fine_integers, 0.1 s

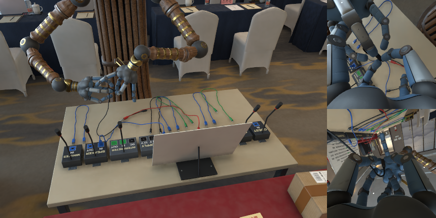R 524 -121 192, 17 97 -15, -42 21 88, 39, tips 0 -29 179, 30 0 179, 0 30 179, -30 0 179. L 523 -89 178, 0 -57 -82, -100 -1 0, 5, tips 0 12 162, 115 0 177, 0 -13 162, -124 0 174. Base. Camera 1773 -47 965, -79 15 -60, 19 98 0
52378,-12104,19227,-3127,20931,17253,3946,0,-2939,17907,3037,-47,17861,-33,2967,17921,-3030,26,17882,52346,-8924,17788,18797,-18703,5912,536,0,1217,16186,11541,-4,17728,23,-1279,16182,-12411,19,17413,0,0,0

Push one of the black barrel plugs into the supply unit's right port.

52372,-11354,19049,-3127,20930,17236,2560,0,-2239,17607,2037,-47,17461,-33,1867,17421,-2030,26,17482,52326,-8937,17807,18796,-18701,5919,0,0,549,15695,11530,-4,17736,-3,-106,15316,-12887,18,17087,-1,-4,-1
